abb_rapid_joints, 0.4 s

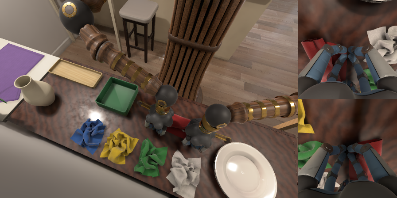R joints 28 67 -114 100 55 -72 -46, 592 -27 18, 12 -1 -99, -63 77 -9, 13, tips 0 -18 179, 15 -2 177, 0 15 177, -18 0 179. L joints 51 59 -110 105 48 -78 -72, 601 164 18, 12 0 -99, 71 70 9, 12, tips 0 17 178, 15 1 177, 0 -15 177, -18 0 179. Torso joints 453. Base. Camera 817 0 745, -44 -15 -88, -36 93 2
T_ROB_R: MoveAbsJ [28.4,67.5,-113.8,100.0,54.9,-72.3,-46.3], vmax, fine, tool0;
T_ROB_R: g_MoveTo 13.1;
T_ROB_R: Set_thumb [0.0,-18.1,179.0];
T_ROB_R: Set_index [15.3,-1.6,177.4];
T_ROB_R: Set_middle [-0.3,14.6,177.3];
T_ROB_R: Set_ring [-18.3,0.0,178.8];
T_ROB_L: MoveAbsJ [50.8,59.1,-110.4,105.1,48.0,-77.8,-71.9], vmax, fine, tool0;
T_ROB_L: g_MoveTo 12.3;
T_ROB_L: Set_thumb [0.0,16.9,178.4];
T_ROB_L: Set_index [15.4,0.8,176.7];
T_ROB_L: Set_middle [-0.4,-15.0,176.7];
T_ROB_L: Set_ring [-17.8,0.2,178.5];
Set_torso [452.8];
Set_base [0.0,0.0,0.0];

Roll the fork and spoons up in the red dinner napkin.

T_ROB_R: MoveAbsJ [28.3,67.3,-113.9,99.7,54.8,-72.1,-46.3], vmax, fine, tool0;
T_ROB_R: g_MoveTo 5.0;
T_ROB_R: Set_thumb [0.0,-15.5,179.1];
T_ROB_R: Set_index [14.9,-0.4,177.4];
T_ROB_R: Set_middle [-0.5,14.2,177.5];
T_ROB_R: Set_ring [-14.3,0.0,177.3];
T_ROB_L: MoveAbsJ [50.8,59.0,-110.5,105.0,47.9,-77.7,-71.9], vmax, fine, tool0;
T_ROB_L: g_MoveTo 7.0;
T_ROB_L: Set_thumb [0.0,13.5,179.2];
T_ROB_L: Set_index [14.5,0.3,178.5];
T_ROB_L: Set_middle [0.3,-13.9,178.6];
T_ROB_L: Set_ring [-13.7,0.2,178.9];
Set_base [0.0,0.1,0.0];
